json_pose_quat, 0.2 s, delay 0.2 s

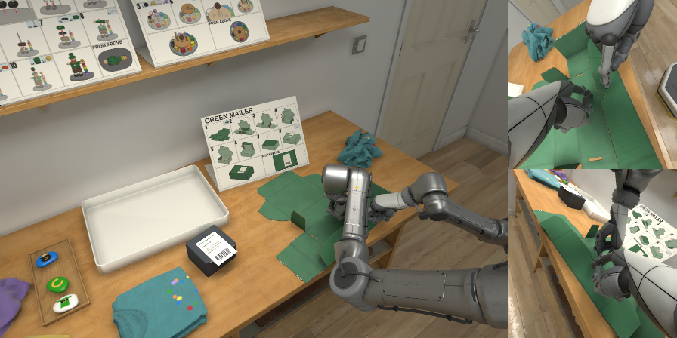R 521 -68 863, 5 3 -100, 90 43 6, 0, tips 27 85 102, 31 117 131, 5 44 70, -11 41 63. L 625 34 857, -9 35 -93, -25 90 36, 0, tips 27 -86 102, 31 -121 131, 5 -43 70, -11 -41 63. Base. Camera 174 795 1780, 59 -52 -62, -67 -74 -2
{"right": {"position": [0.521, -0.068, 0.863], "rotation": [0.014, 0.535, 0.844, 0.026], "gripper": 0.000, "thumb": [0.027, 0.085, 0.102], "index": [0.031, 0.117, 0.131], "middle": [0.005, 0.044, 0.070], "ring": [-0.011, 0.041, 0.063]}, "left": {"position": [0.625, 0.034, 0.857], "rotation": [0.020, 0.130, -0.975, -0.181], "gripper": 0.000, "thumb": [0.027, -0.086, 0.102], "index": [0.031, -0.121, 0.131], "middle": [0.005, -0.043, 0.070], "ring": [-0.011, -0.041, 0.063]}, "base": [0.000, 0.000, 0.000]}

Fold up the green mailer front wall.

{"right": {"position": [0.527, -0.069, 0.860], "rotation": [-0.001, 0.539, 0.842, 0.000], "index": [0.030, 0.123, 0.129], "middle": [0.006, 0.044, 0.070], "ring": [-0.011, 0.040, 0.064]}, "left": {"position": [0.622, 0.037, 0.848], "rotation": [0.025, 0.126, -0.970, -0.206], "thumb": [0.028, -0.086, 0.101], "index": [0.035, -0.119, 0.131], "middle": [0.006, -0.043, 0.069], "ring": [-0.011, -0.040, 0.063]}}
